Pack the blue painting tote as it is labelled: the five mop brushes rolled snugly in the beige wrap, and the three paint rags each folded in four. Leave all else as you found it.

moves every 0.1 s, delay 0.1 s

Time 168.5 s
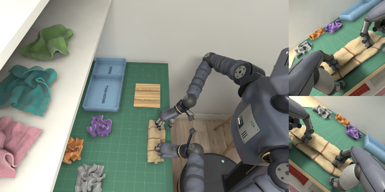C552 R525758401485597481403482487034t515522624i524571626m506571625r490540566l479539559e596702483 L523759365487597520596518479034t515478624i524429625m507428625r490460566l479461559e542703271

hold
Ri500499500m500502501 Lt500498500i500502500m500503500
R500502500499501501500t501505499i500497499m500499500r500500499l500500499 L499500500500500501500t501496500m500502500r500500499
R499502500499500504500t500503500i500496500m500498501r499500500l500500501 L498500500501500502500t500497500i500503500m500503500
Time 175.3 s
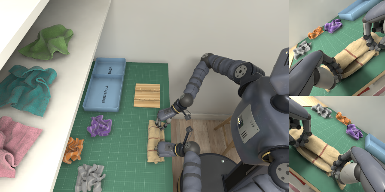C552 R522757400488597481402486487000t515539625i523552625m506553625r490541563l479540557e593702482 L521757366490598520597514479000t516459623i524446624m506446624r490459559l478459554e541700271

R500497500l500500501 L500497500t500499500i500499500m500501500r500501505l500501504
R501495500 L500496500m500501500r500500502l501500501
R501494500r500500501 L500494500i500501500r500500497
R500494500i500499500 L500493500r500500497
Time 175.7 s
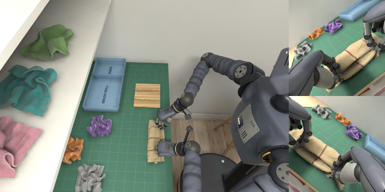C552 R522755400488597481402486487000t515539625i523551625m506552625r491540564l479540558e593702483 L521756366490598520597514479000t516458623i524444624m506447624r490459563l479460557e540700271

R500493500 L500493500t499504501i500500501m500497501r500501503l500500502
R500492500 L500493500r500500505l500500502
R500493500t500501500m500499500 L500493500m500498501r500500504
R500493500 L500494499l500500501
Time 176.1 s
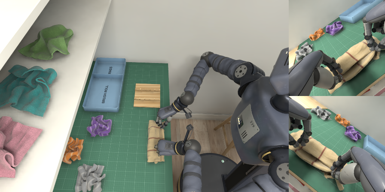C552 R522752400488597481402486487000t515539625i523551625m506552625r491540565l479540558e592701483 L520753366490598520597514479002t515461624i524444625m506444625r490460565l479460558e540699271

Rt500500499i500502500m500502500r500500501l500499501 L500496499
R500498500t500498500i499501499m500504500 L501498500
Ri500504500m500504500 Ll500501501
R500500500i500504500
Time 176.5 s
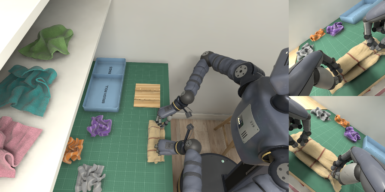C552 R522751400488597481402486487000t515539624i523551625m506554625r491540565l479539559e592700483 L521751366490598520597514479002t515462624i524444625m506444625r490460566l478460559e540698271

Rt500498500i501505501m500502500 Lt500503500i500497500m500497500
R501499499501499504500t500497500i501505500m500503500 L501499500500502504500e499498501
R503498499502497509500t500498500i500503500m500502500 L502497500499503510500i500497500m500497500
R504497498503496512500t500496500i500505500m500505500 L503496500498504513500t500504500i500496500m500496500l501500500
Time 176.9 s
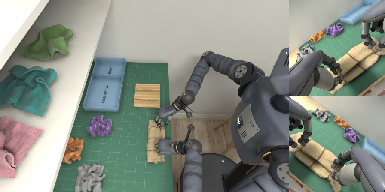C552 R522750400485597482403482486006t515536624i524557625m506557625r491540566l479539559e592700483 L521751366486597520596518477007t515464624i524442625m506442625r490460566l478461559e539698271

R504497498503496513500t500498500i500502500m500502500 L504497501498504513500m500497500
R504498499503496513500t500494500i500505500m500506500e510501502 L504497500498504512500t500505500i500495500m500495500
R504498499503496513500t500498500i500502500m500502500 L504497500498504512500i500497500m500497500
R503498499503496513500t500494500i500506500m500506500 L504497500499504513500t500505500i500495500m500495500
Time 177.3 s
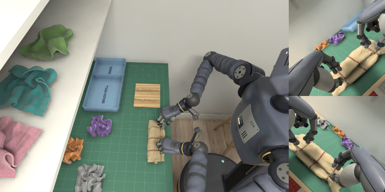C552 R523749400467593485409465479014t515532625i524561625m506562625r491540566l479539559e597701484 L521749366469593518589535471016t515469624i524438625m506437625r490460566l479461559e540699272

R503498499503497512500 L504498500499504513500e500502503
R502498499502498508500 L502498500499502508500e499499503
L500499500499501503500
hold
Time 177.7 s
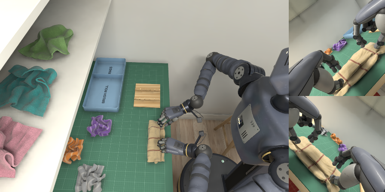C552 R524748399455588486416453474024t515528624i524566625m506566625r491540566l479539559e601702484 L522748366457588518582547466024t515472624i524434625m506433625r490460566l479461559e540700272

hold
hold
Lt509496501i501491501m500497501
Lt535481495i502474500m500482504r500502510l500500502
Lt550461480i503440486m500450501r497482544l498497522
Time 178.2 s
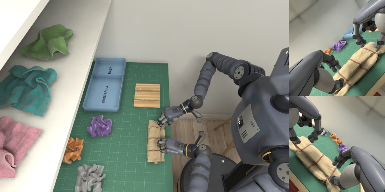C552 R524748399455588486416453474024t515527624i524566625m506567625r491540566l479539559e601702484 L522748366457588518581547466025t519471625i524429626m506432626r490460566l479461559e540700272

Lt543446464i502434473m499431488r493433552l490468544
Lt510440455i501452473m498439478r493399523l481426530
Lt491456465i500478482m498465480r495415494l483420504
Lt487477481m499485488
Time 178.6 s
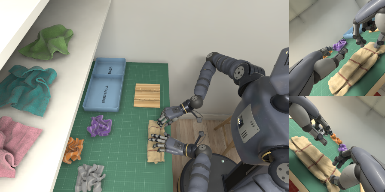C552 R524748399455588486416453474024t515527624i524566625m506567625r491540566l479539559e601702484 L522748366457588518581547466035t569410584i527361602m505360614r483383617l467413605e540700272

Lt491493496i500498497m499490491
Lt496499501r500493493l499495495
Rt509504500i501509501m500503501r499500501
Rt535520494i502527500m500518504r500498510l500499503 Lt499500500i500501500m500498497
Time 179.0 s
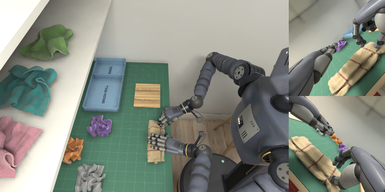C552 R524748399455588486416453474024t515527624i524567625m506567625r491540566l479539559e601702484 L522748366457588518581547466028t556396575i527359600m504347603r482357600l460378586e540700272

Rt550539480i503554490m500550500r497518544l498504523 Li500497496
Rt543554464i502561478m499569488r492567552l490534544
Rt510559455i501550472m498561479r492601523l484572532 Lm500499498r500500499
Rt493542466i500525481r495585494l484576507 Lm500498497
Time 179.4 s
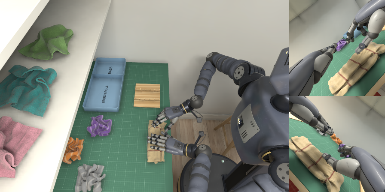C552 R524748399455588486416453474040t569570601i527626613m506625624r485575619l477553595e601702484 L522748366457588518581547466028t555397575i526360601m504348604r482355598l460377585e540700272

Rt487523481i500509491m499514488
Rt493508494i500503496m500509491 Li500501500m500497497
Rt496503499m500507493r500507493l498508493 Li500497496
Rl498506494 Lm500497496
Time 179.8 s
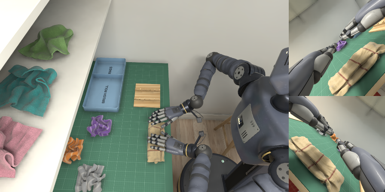C552 R524748399455588486416453474028t558603574i527642598m505650605r483640603l462618591e601702484 L522748366457588518581547466027t556397575i526361602m504348604r482355597l460377585e540700272

Rt498500501i500501499 Lm500498497
Rt499500500l500501498 Lm500500499
Rt501500500 Lm500501501
R500501500t500500499l500499500 Li500501500
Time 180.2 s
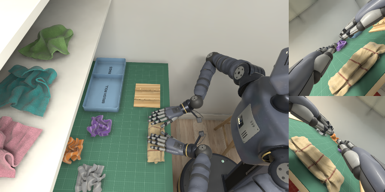C552 R524748399455588486416453474030t555604575i527644597m505653602r482645598l460622587e601702484 L522748366457588518581547466029t556397575i526359600m504346601r482355597l460377585e540700272

R501510499500500499500l500499501 L501510501500500499500i501497497
R502523499501500497500l499502497 L502524501499500496500i500501500
R503532499502500495500 L503532501498500495500i501496495e504511505
R502533498502500494500 L503533501498500495500e503510507
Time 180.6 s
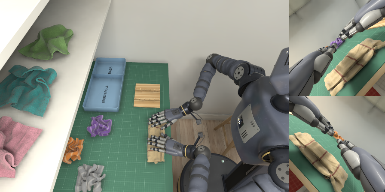C552 R524755399458590487414456473030t555604574i527644597m505653602r482645598l461620589e602704483 L523755366460590517583544465028t556397575i526360602m504347602r482355597l460377585e541702273

R502528498501500495500 L502528501498500496500
R501521499 L501522501499500497500
R501515500500500499500 L500515501
R500511500 L500511500
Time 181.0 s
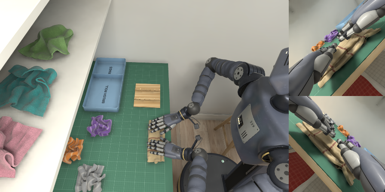C552 R525766399463592488412461473030t555604574i527644597m505653602r482645598l460620588e601709480 L524766367465592515585538465028t556397575i527360601m504347602r482355597l460377585e543707275

R498508500 L499508500
R496507500 L497507500
R495505500 L494505500
R493503500 L493503500
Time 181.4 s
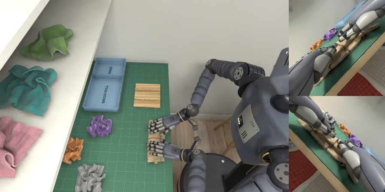C552 R524770399463592488412461473030t555604574i527644597m505653602r482645598l460620588e601711479 L523770367465592515585538464028t556397575i527360601m504347602r482355597l460377585e544708275

R492502500 L493502500i500497496e497496502
R492502500 L492502499i500500499
R492502501 L492502500i500496494
R493502501 L492502500i500496493
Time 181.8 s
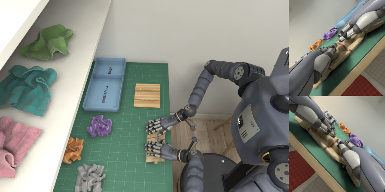C552 R521771399463592488412461473030t555604574i527644597m505653602r482645598l460621588e600712478 L519771367464592515585539465028t556397575i526360601m504347602r482355597l460377585e543707276

R495501500 L495502500i501495492
Rl500502497 Li500500499
hold
hold
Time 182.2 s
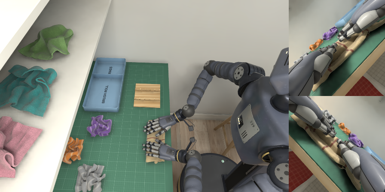C552 R519771399463592488412461473030t555604574i527644597m505653602r482645598l460621588e599713477 L517771367465592515585539465029t556397575i526359600m504347602r482355597l460377585e543707276

Li500497496
Li501496494
L500500500i501495493
Li501496495
